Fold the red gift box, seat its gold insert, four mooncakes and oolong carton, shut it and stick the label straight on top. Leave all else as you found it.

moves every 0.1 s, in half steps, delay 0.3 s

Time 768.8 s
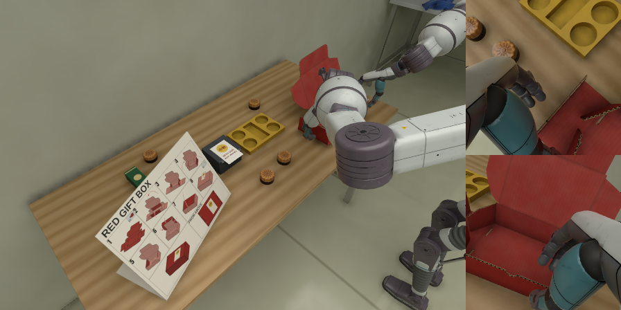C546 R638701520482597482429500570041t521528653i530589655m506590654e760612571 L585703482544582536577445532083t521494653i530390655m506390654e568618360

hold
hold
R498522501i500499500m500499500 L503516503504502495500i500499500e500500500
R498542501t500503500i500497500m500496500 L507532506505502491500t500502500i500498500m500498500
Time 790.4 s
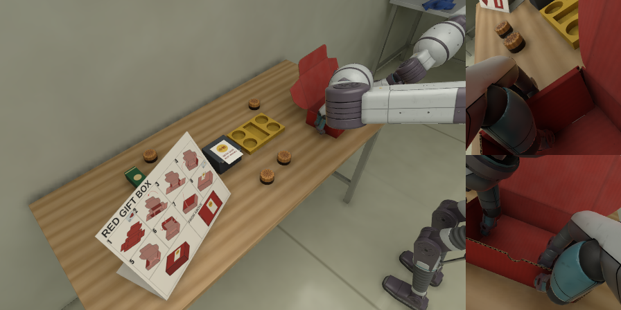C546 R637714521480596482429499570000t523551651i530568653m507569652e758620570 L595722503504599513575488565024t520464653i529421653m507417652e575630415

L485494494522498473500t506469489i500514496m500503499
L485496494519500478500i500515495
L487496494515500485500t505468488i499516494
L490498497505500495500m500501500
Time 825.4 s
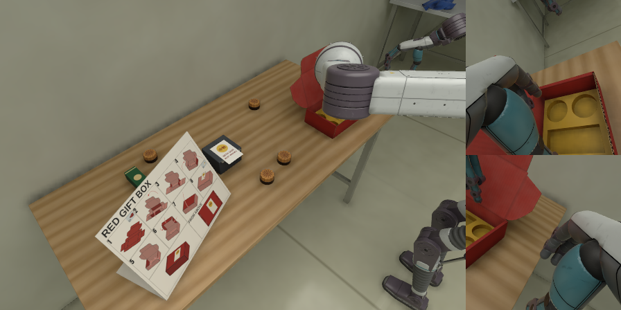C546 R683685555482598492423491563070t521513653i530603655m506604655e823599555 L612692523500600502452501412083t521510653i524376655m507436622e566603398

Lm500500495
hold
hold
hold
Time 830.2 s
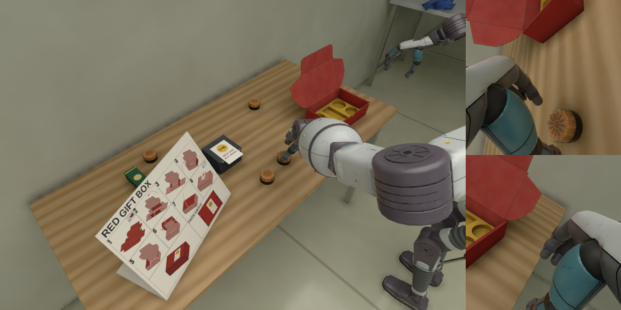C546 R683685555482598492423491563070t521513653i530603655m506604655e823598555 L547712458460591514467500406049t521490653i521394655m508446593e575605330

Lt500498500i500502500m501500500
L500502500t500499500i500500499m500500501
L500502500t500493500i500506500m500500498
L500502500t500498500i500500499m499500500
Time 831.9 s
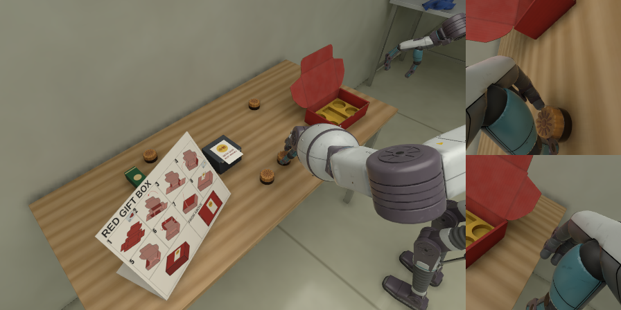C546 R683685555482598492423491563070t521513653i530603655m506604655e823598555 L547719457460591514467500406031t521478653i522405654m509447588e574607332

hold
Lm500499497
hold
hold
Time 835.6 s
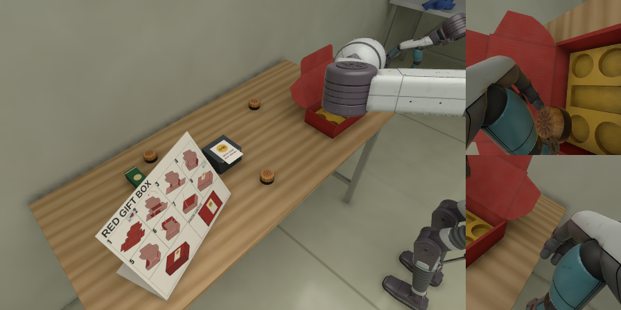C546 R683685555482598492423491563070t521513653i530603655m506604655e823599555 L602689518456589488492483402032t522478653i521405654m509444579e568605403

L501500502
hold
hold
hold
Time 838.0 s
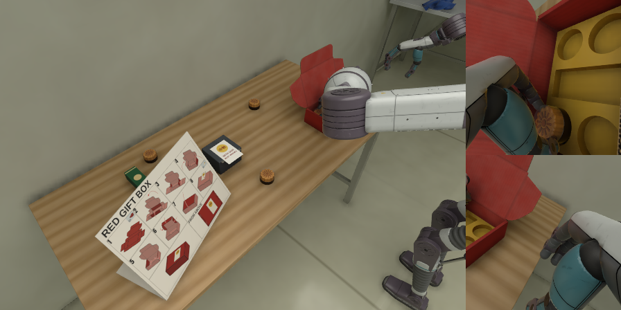C546 R683685555482598492423491563070t521513653i530603655m506604655e823599555 L594714519458591498492494401032t522478653i521405654m509444579e569623396

L501514498502500501500e502504499
L500510500
hold
L500506500
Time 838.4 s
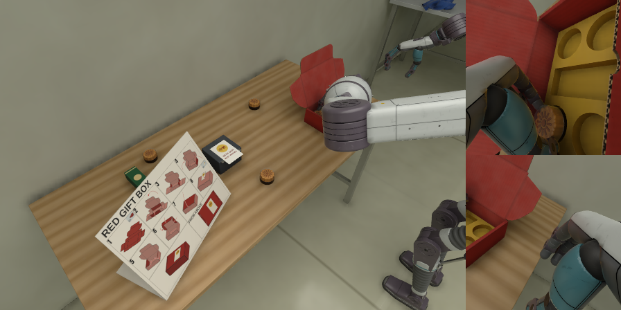C546 R683685555482598492423491563070t521513653i530603655m506604655e823599555 L594716518458591504491500400032t522478653i521405654m509444579e569625393

hold
hold
hold
hold
Lt501493499i501506499
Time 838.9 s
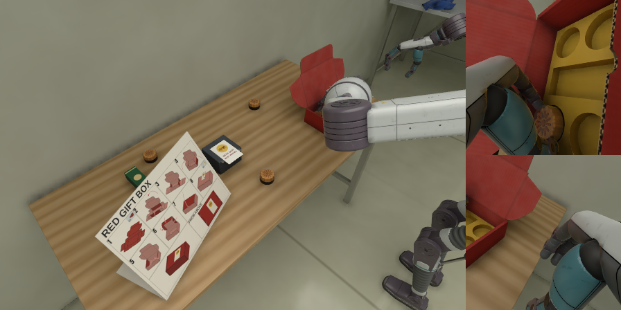C546 R683685555482598492423491563070t521513653i530603655m506604655e823598555 L594717518457590504492500400033t521478653i521405654m509444579e569625393

Lt500499500i500501500
L500504500t500501500i500499500
L502500501
L506490500t500501500i500499500
L511476499t500501500
L517458499t500501500i500499500
L528440497t500502500m500500501e493470502
L535426495m500501507e491462504
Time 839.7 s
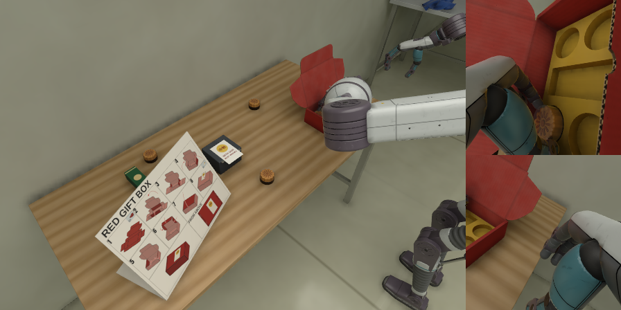C546 R683685555482598492423491563070t521513653i530603655m506604655e823598555 L594717518458591504492500400035t520480653i521403654m509444579e569625393

L537414494501498498500m500502509e491458502
L527420487501494496500t501501500m500501509e493466490
L509432476504486495500m500500507e493474473
L487460459507480491500t500501500i500499500e495490451
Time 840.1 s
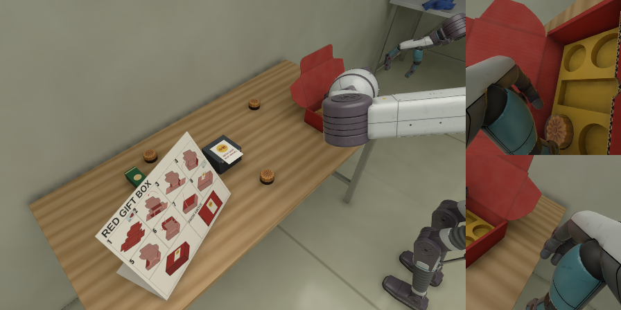C546 R683685555482598492423491563070t521513653i530603655m506604655e823599555 L600703518458590504491500400037t521482653i521402654m509445583e567618393

L467478449511472489500t500501500e497504431
L452492441515468485500t500502500i500498500e499510416
L451496438515466485500t500501500
L449496438515468485500t500502500m500500501
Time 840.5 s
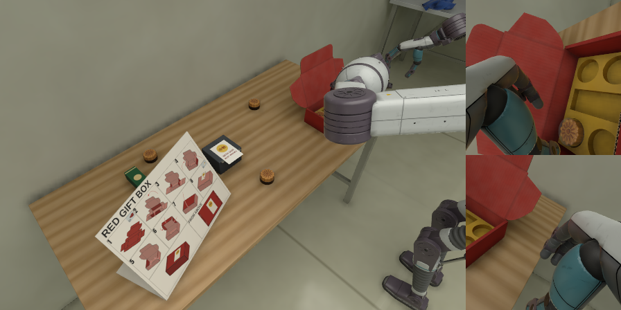C546 R683685555482598492423491563070t521513653i530603655m506604655e823599555 L602692513461592504500504400037t521482653i521402654m509446592e566615388

L450494440514468487500t500501500
L449498438514466487500t500501500i500499500e510502420
L451500438514466487500e513498425
L446504439512466487500t500501500i500498500e514500427
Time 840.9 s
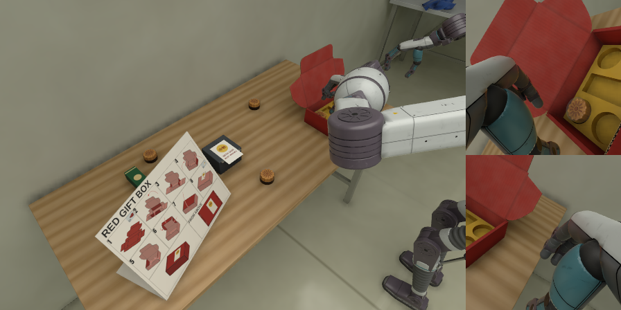C546 R683685555482598492423491563070t521513653i530603655m506604655e823599554 L593690501470595505523513404040t521484653i521401654m509446592e567617370

L448508440513468485500e516500428
L448512440515468485500t500502500e518500428
L448506440516466488500e519496433
L449508438514466487500i500499500
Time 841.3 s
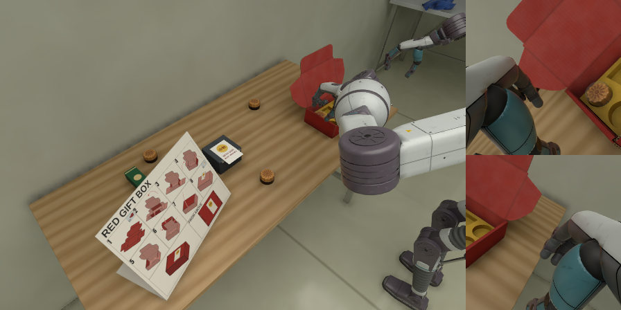C546 R683685555482598492423491563070t521513653i530603655m506604655e823599555 L581690487479597509550519415042t521485653i521399654m509446593e570618350

L448510440512466487500
L446510439514468487500t500501500
L448512440514468487500
L449512438515466485500t500502500i500498500
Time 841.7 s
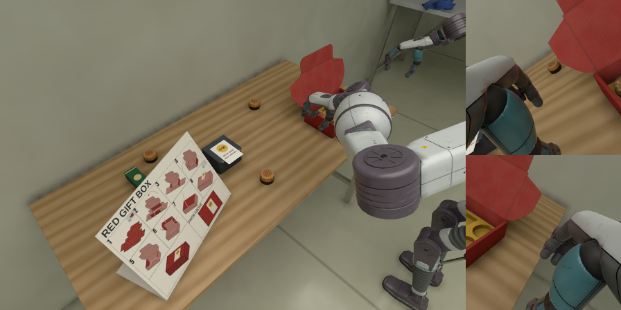C546 R683685555482598492423491563070t521513653i530603655m506604655e823599555 L572692476485598514568521430043t521486653i521398654m509446593e573617339

L450510440515466485500t500501500e519482454
L448510440514466487500t500501500
L448510440514466487500
L451512438515468485500t500501500
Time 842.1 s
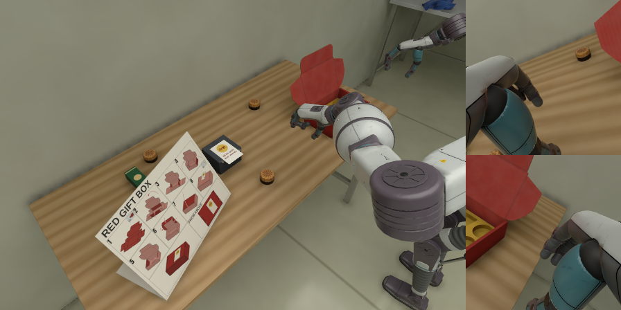C546 R683685555482598492423491563070t521513653i530603655m506604655e823599555 L562694464491597521584519450045t521487653i521397654m509446593e577616328

L451510438515468485500
L449510438512466487500t500502500i500499500
L448510440512466487500
L450512440514468487500i500498500
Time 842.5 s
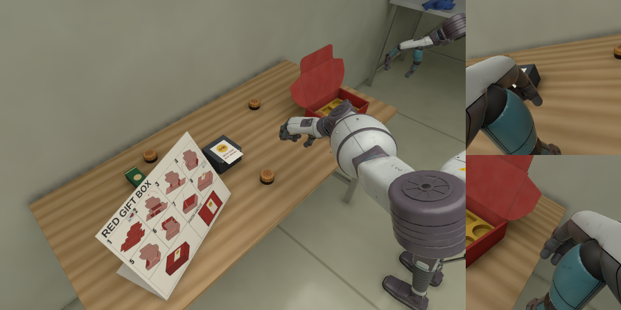C546 R683685555482598492423491563070t521513653i530603655m506604655e823599555 L552696452495595530595514473046t521488653i521396654m509446593e582612318

L448510440514466487500
L462508452511474489500
L480502476
L495500495501496498500
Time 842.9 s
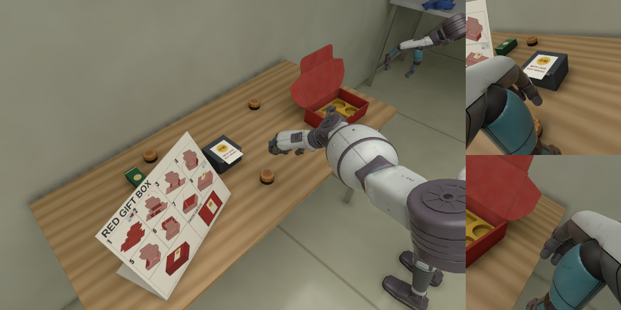C546 R683685555482598492423491563070t521513653i530603655m506604655e823599555 L540698438496592539600504500049t521489653i521395654m509446593e587608310

hold
hold
L480520496
L462538494
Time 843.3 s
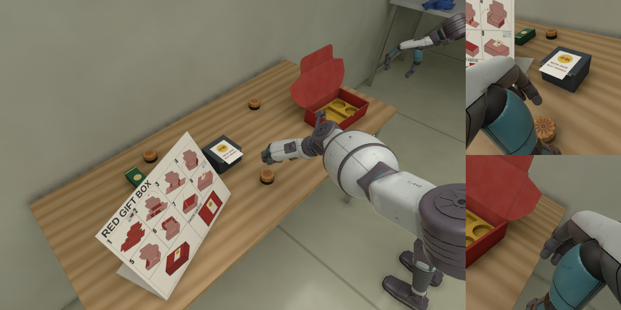C546 R683685555482598492423491563070t521513653i530603655m506604655e823599555 L536699434496590543600500509049t521489653i521394654m509446593e588607308

L457548492
L464542496
L478540498e492510514
L490538499e492510514
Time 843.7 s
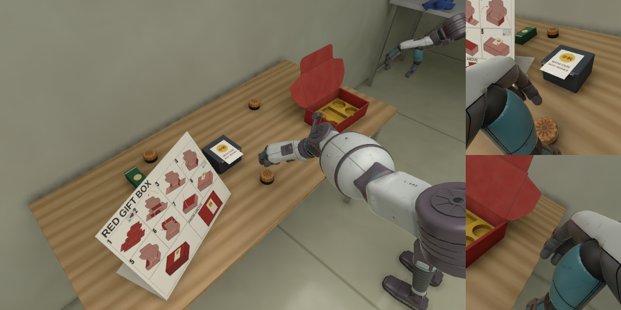C546 R683685555482598492423491563070t521513653i530603655m506604655e823599555 L532703433496591542600500510049t521489653i521394654m509446593e587609310

L496536499e492508514
L501538498i500501500
L500530500
L502528501t500498500i500503500
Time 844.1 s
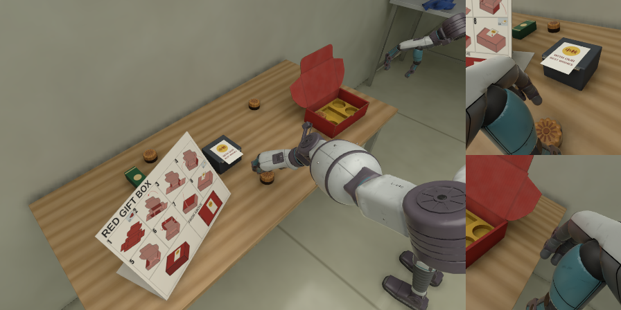C546 R683685555482598492423491563070t521513653i530603655m506604655e823598555 L527711433496591542600500509049t521489653i521394654m509446593e585611313

L500516500t500495500i500505500m500500499
L500508500t500498500i500502500m499500500
L501504498
L500502500
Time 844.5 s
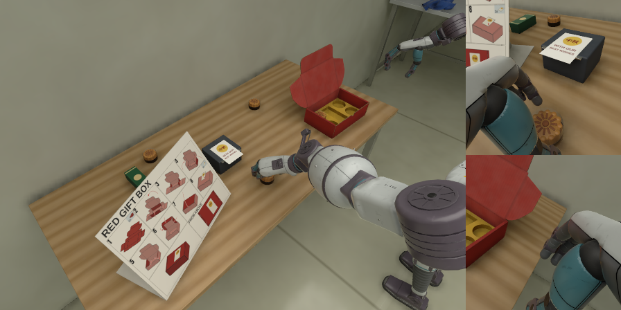C546 R683685555482598492423491563070t521513653i530603655m506604655e823599555 L527718433496591542600500509047t521489653i521396654m509446593e584614316

hold
Lt500498500i500502500
Li501503500
Lt500492500i501508500m501500498
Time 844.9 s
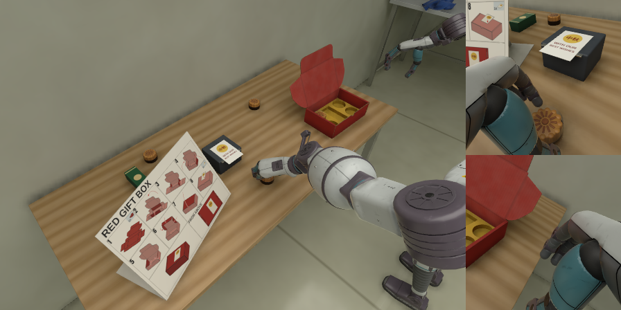C546 R683685555482598492423491563070t521513653i530603655m506604655e823599555 L527719433496591542600500510045t521487653i521398654m508446593e584614316

Lt500499500i500502500m501500500
Lt500499500
Lt500500501i500499500m500500501
Lt500499500i500501500
Lt500500499i500500501
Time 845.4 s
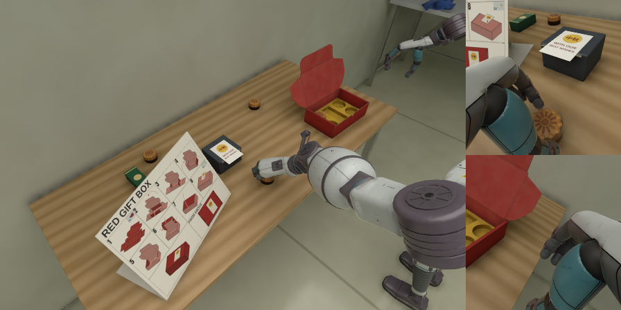C546 R683685555482598492423491563070t521513653i530603655m506604655e823599555 L527719433496591542600500510037t521482653i522403654m509446592e584614316

Lt500496499i500504500m500500499
Lt500499500i500501500m500499500
Lt500498501i500502500
Lt501493500i501507500m500500498
Lt501486498i502514498m500501496
Lt501486498i502514498
Lm500500496
Lt500486498m500500496
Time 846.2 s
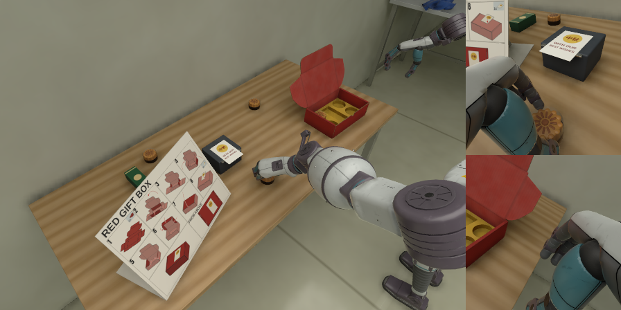C546 R683685555482598492423491563070t521513653i530603655m506604655e823599555 L527719433496591542600500510033t522479653i522406655m509446590e584614316

Lt501486498i501513498m500500496
Lm500500496
hold
Lm500500496
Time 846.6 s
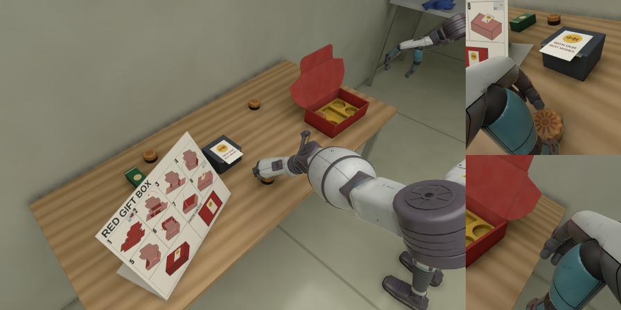C546 R683685555482598492423491563070t521513653i530603655m506604655e823599555 L527719433496591542600500510032t521479653i522406655m509446586e584614316

hold
hold
Lm500499498
hold
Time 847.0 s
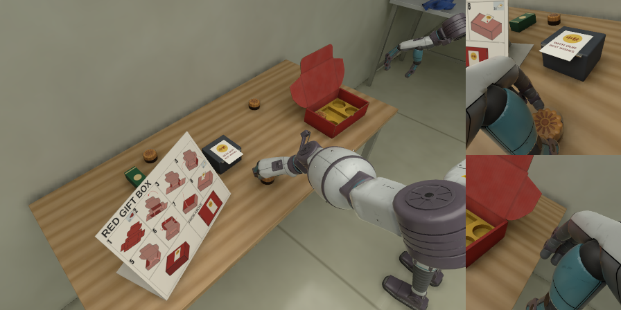C546 R683685555482598492423491563070t521513653i530603655m506604655e823599555 L527719433496591542600500510032t521479653i521406654m509446581e584614316

L501498498
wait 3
L500486500
L500468500
L498448499500502500500
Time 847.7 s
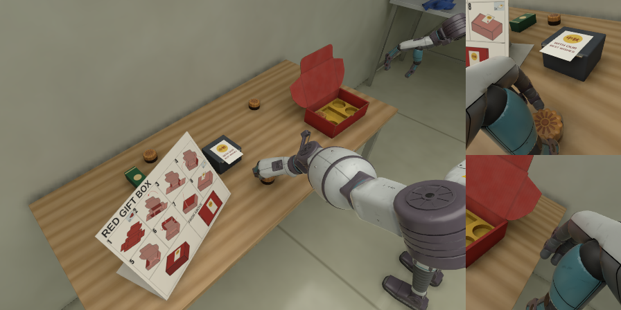C546 R683685555482598492423491563070t521513653i530603655m506604655e823599555 L527719432496591542600500510033t521479653i521406654m509445579e584614316

L500434500
L508426508501502498500
L517424519499504496500
L535442539499504496500
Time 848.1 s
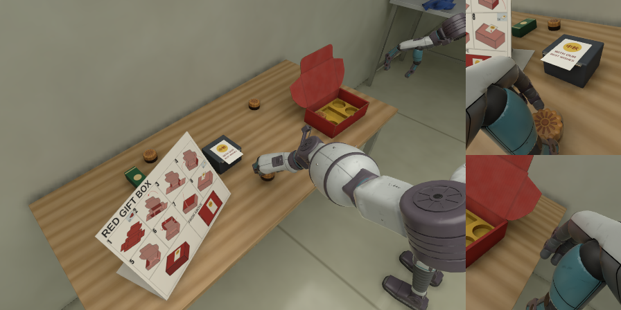C546 R683685555482598492423491563070t521513653i530603655m506604655e823599555 L527712432496591542600500509033t521479653i521406654m509445579e585612314

L548460557499504496500
L563482572499504496500
L571490580501504496500e472518546
L575494581501504496500
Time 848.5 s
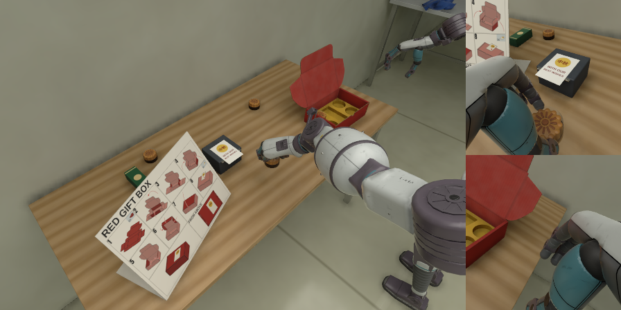C546 R683685555482598492423491563070t521513653i530603655m506604655e823599555 L534698439500591542600497507033t521479653i521406654m509445579e585609312

L573492581501504496500
L575494581499504496500
L575496581499504496500e470528570
L574494583499504496500e471526575
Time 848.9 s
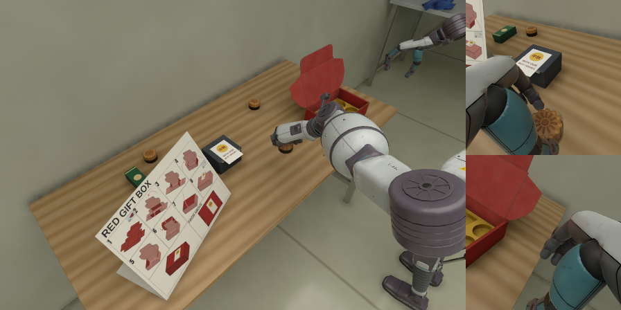C546 R683685555482598492423491563070t521513653i530603655m506604655e823599555 L548696456503590542600495504033t521479653i521406654m509445579e580614323

L572492583499504496500e474526578
L574492583501504496500e477528581
L575496581501504496500e478528585
L575496579499504496500e481528590
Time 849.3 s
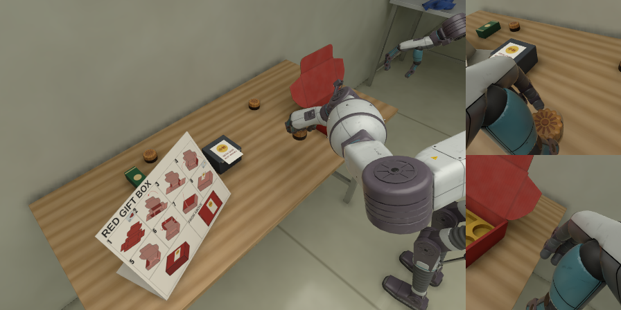C546 R683685555483598492423491563070t521513653i530603655m506604655e823599555 L562695470506591542600492502033t521479653i521406654m509445579e575618334

L573492581499504496500e484528593
L573492581499504496500e488526594
L573496581499504496500e493528598
L573492581501504496500e497524599
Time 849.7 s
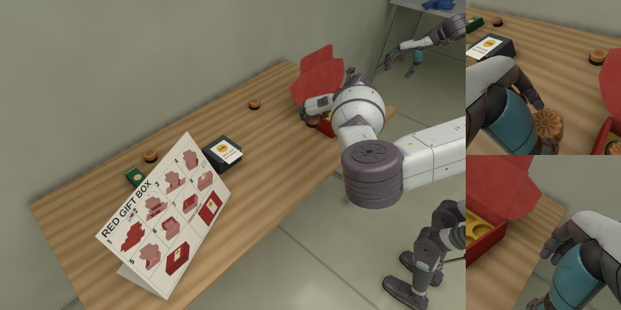C546 R683685555482598492423491563070t521513653i530603655m506604655e823599555 L579693489510590542599489499033t521479653i521406654m509445579e570625356

L575492581501504496500e500522602
L575494581501504496500e504522603
L575492581501504498500e510522605
L573494581501504498500e514520604
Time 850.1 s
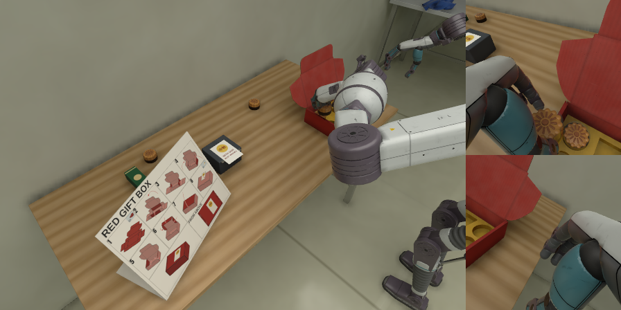C546 R683685555483598492423491563070t521513653i530603655m506604655e823598555 L593692503514590542599487496033t521479653i521406654m509445579e569629371

L575494581501504496500e521518603
L575494581499504496500e524516600
L570492576499504496500e526512592
L545496548e519508559
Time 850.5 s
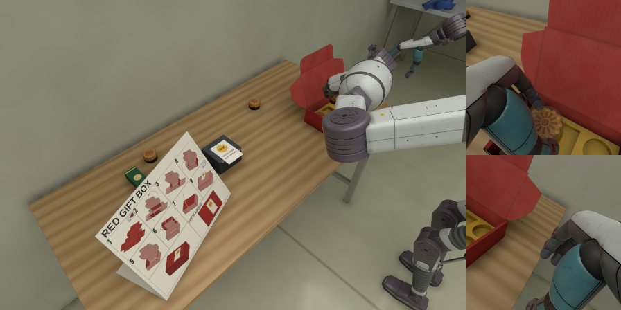C546 R683685555483598492423491563070t521513653i530603655m506604655e823599555 L610691522517590541599484493033t521479653i521406654m509445579e572635398

L516498517
L500498500502500501500
hold
L499506502
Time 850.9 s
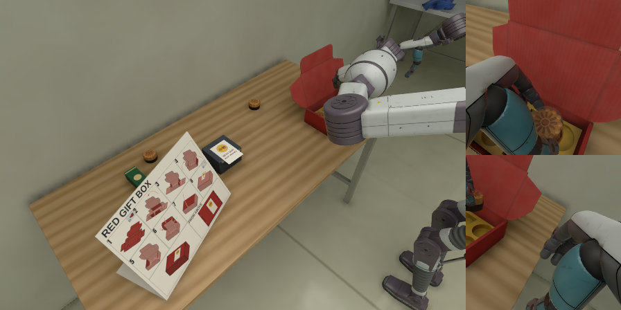C546 R683685555482598492423491563070t521513653i530603655m506604655e823599555 L620690533519590540598483492033t521479653i521406654m509445579e576636411

L500540521
L503576540500502500500e522534527
L505590543e523538529
L503578532e521532522
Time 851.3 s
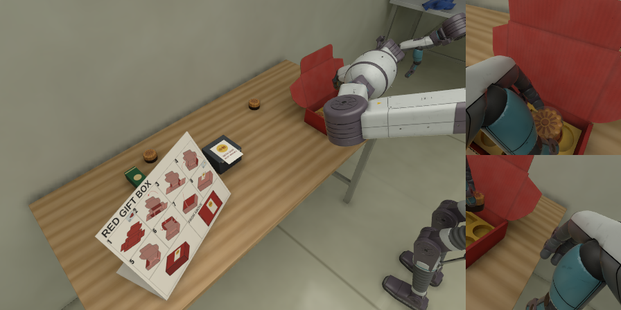C546 R683685555482598492423491563070t521513653i530603655m506604655e823598555 L620691533519589541598483492033t521479653i521406654m509445579e576637411

L502560515
L500540506
L500524500
L498516499
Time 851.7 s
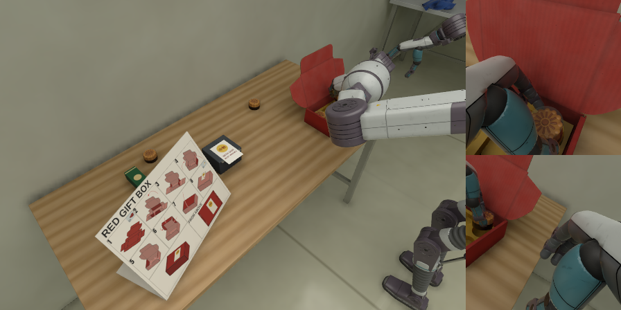C546 R683685555482598492423491563070t521513653i530603655m506604655e823599555 L621708541520589540598482491033t521479653i521406654m509445579e580644416

L494508500
L491504502
L496502501501500504500
L500502500502500509500
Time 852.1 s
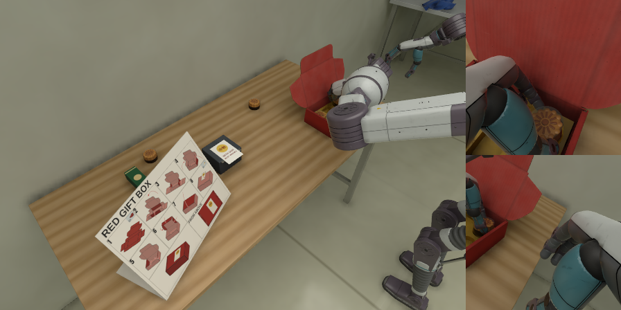C546 R683685555482598492423491563070t521513653i530603655m506604655e823599555 L620713541520589541598483491033t521479653i521406654m509445579e582647416

L504504499501500513500
L508506500501500517500
L510508501501500517500e507500521
L509508498502500515500
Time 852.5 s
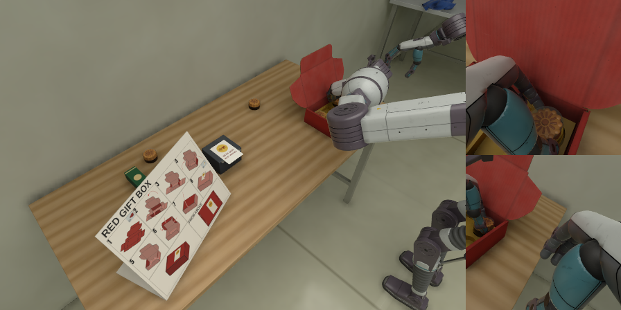C546 R683685555482598492423491563070t521513653i530603655m506604655e823599555 L619713541516590541599487491033t521479653i521406654m509445579e582647416

L504508499501500513500
L504512499
L502514501
L502514501
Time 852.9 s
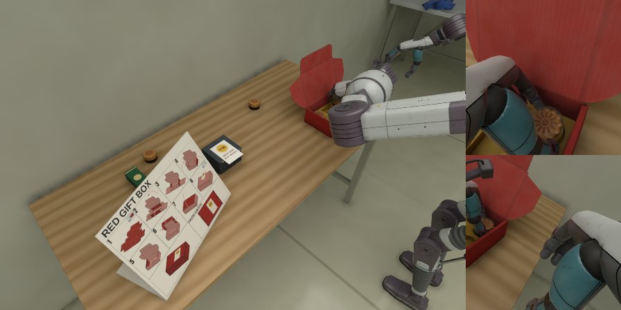C546 R683685555482598492423491563070t521513653i530603655m506604655e823599555 L621715541505591542600499490033t521479653i521406654m509445579e584648420

hold
hold
hold
hold
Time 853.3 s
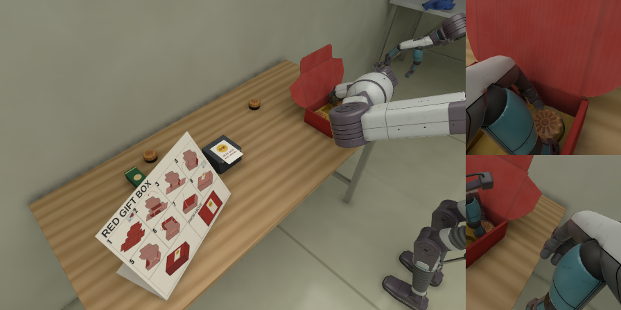C546 R683685555482598492423491563070t521513653i530603655m506604655e823599555 L621717541504591542600500490033t522479653i521406654m509445579e585650421

L500502500500500500500
Lt500490499i501510499
Lt500497500i500503500
Lt500501500i500499500
L501500498
L499496496t500501500
L498484491t500501500i500499500
L497470487t500502500i500498500e488482490
L498450479e481472486
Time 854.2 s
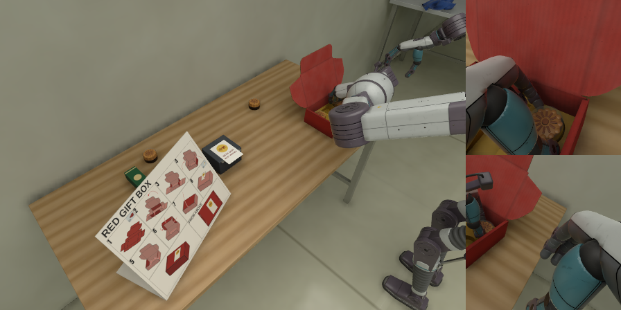C546 R683685555482598492423491563070t521513653i530603655m506604655e823599555 L621717541504591542600500490036t522480653i521404655m509445579e585650420

L496434470t500501500i500499500m500501505e477466479
L495422459m500502509e473462470
L488414453t500501500i500499500m500501510e469458462
L476426445500504500500m500499508e466458445
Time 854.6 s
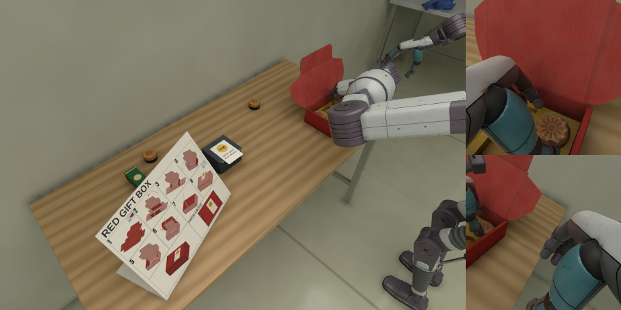C546 R683685555482598492423491563070t521513653i530603655m506604655e823599555 L621710538504590543600500490038t521482653i521402655m509445579e583647419

L462448437498506499500e465462426
L441470429498508499500i500499500m500499503e466464401
L428488424500510500500t500501500e469466383
L421498420500512500500i500499500e474466372
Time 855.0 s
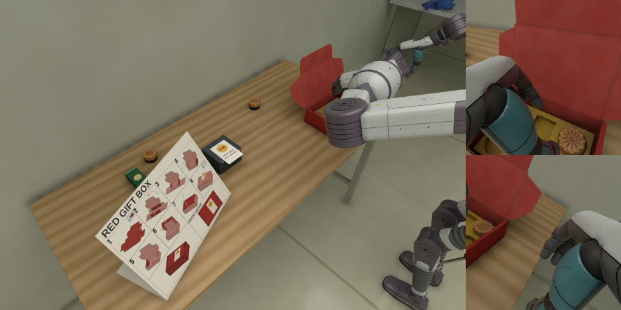C546 R683685555482598492423491563070t521513653i530603655m506604655e823599555 L617694527504590543599500489038t522483653i521402655m509446591e576639410

L421500420500512500500t500501500i500499500e481464370
L421500420500512500500i500499500e490464373
L419502425500512500500t500502500i500498500e497464377
L414504438501512498500e503466393
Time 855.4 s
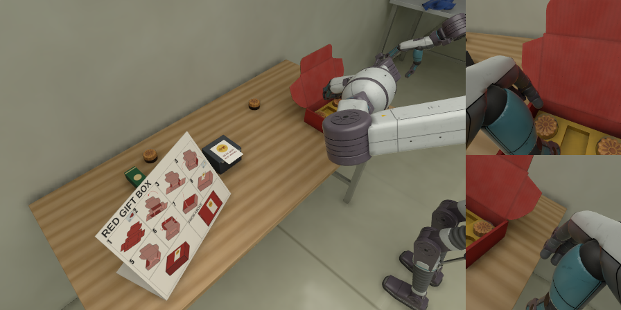C546 R683685555482598492423491563070t521513653i530603655m506604655e823599555 L603692512507591542598500482040t522483653i521401654m509445593e570632388

L407506455501510498500e504468412
L397510473500510500500e506474435
L391510490500512500500t499501500i500499500e504476455
L388508498500512500500t500501500e502480469
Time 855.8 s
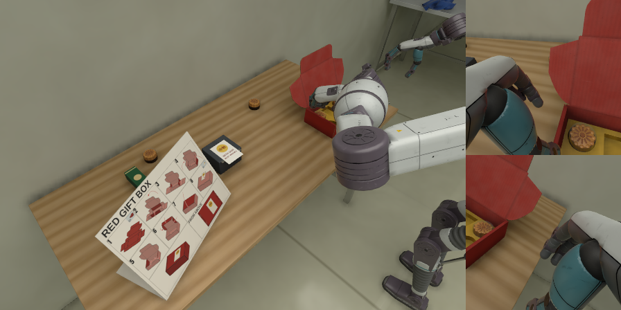C546 R683685555482598492423491563070t521513653i530603655m506604655e823599555 L586692498511591541597500474042t522485653i521399654m509445593e569624363

L388512498500510500500t500501500i500499500e501484482
L389510502502510501500t500501500i500499500e500486494
L395510512502510501500t500502500i500499500
L408512530500510500500i500499500
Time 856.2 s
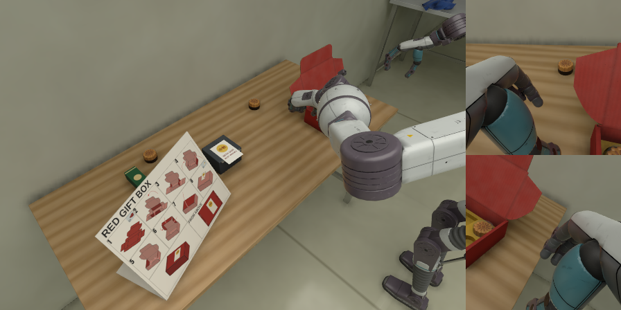C546 R683685555482598492423491563070t521513653i530603655m506604655e823599555 L564695495514591539594500466043t521486653i521398654m509445593e569619353

L425512554500510500500i500499500
L442510579500510500500i500499500e488504580
L456510598502510501500t500501500i500498500e487504598
L461508608501510502500e490504609
